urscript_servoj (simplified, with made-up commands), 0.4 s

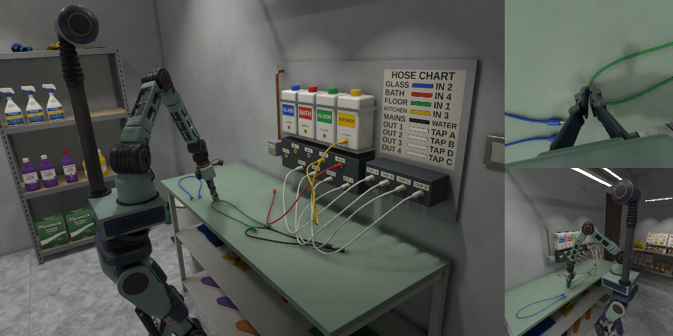R joints -48 44 -14 116 7 11 36, 440 248 28, 23 -1 -97, -7 -100 -1, 4. Torso joints 398. Base. Camera -203 -1215 700, 48 82 -32, 85 -53 -6
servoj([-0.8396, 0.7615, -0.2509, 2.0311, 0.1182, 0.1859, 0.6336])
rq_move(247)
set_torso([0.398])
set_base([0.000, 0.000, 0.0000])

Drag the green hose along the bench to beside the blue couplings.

servoj([-0.9445, 0.8390, -0.2959, 1.8522, 0.1535, 0.3182, 0.7258])
rq_move(255)
set_base([0.000, 0.000, 0.0001])
